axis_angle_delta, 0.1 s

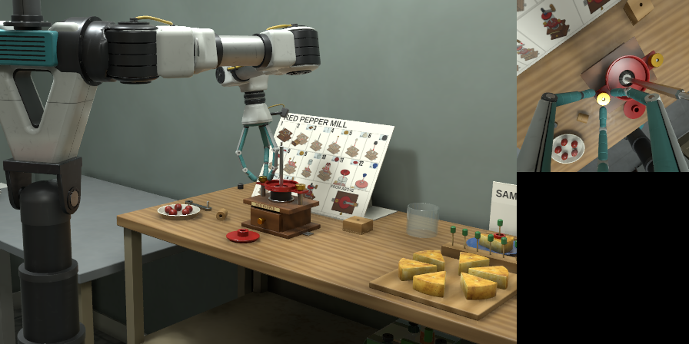R 595 -320 134, -7 -14 -99, -100 4 7, 35, tips 0 -24 199, 21 12 200, -21 12 199. Base. Camera -1251 -803 566, 94 25 -21, 26 -96 1

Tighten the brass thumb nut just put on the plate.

position: 0.0 0.0 0.1; rotation: -0.05 -0.26 -0.96 0.1; gripper: 3.0; thumb: 0.0 0.5 0.0; index: -0.5 -0.2 0.0; middle: 0.4 -0.3 0.0
base: 0.0 0.0 0.0
